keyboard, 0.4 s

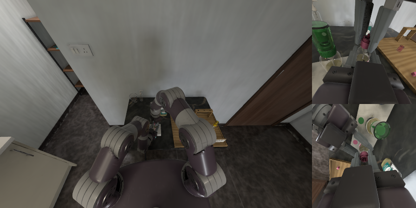R -4 753 449, -1 100 1, -51 -1 86, 25. L -2 795 452, 41 18 89, 91 0 -42, 39. Base. Head -6 49. Camera 888, 0 75 66, 100 0 0

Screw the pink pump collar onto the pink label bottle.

R> f2 e40 x10 L> x10
